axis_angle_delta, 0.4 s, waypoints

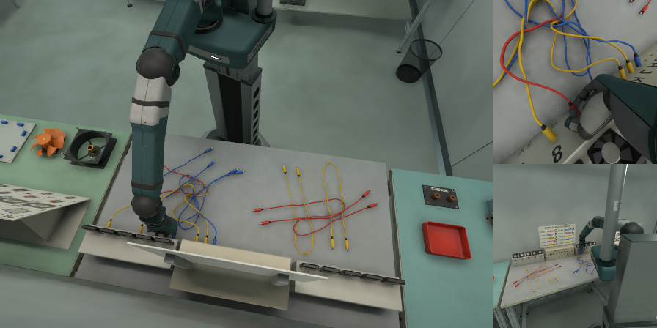R 710 161 42, 48 -46 -75, -32 70 -64, 0, tips 18 35 106, 19 55 108, 7 44 63. Base. Camera 710 534 943, -38 -22 -90, -48 88 -1

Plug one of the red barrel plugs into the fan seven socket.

position: 0.7 0.4 0.3; rotation: 0.06 -0.74 0.67 8.4; gripper: 0.0; thumb: 0.2 1.5 -0.7; index: 0.4 -1.5 -1.0; middle: 0.0 0.0 0.0
base: 0.0 0.0 0.0
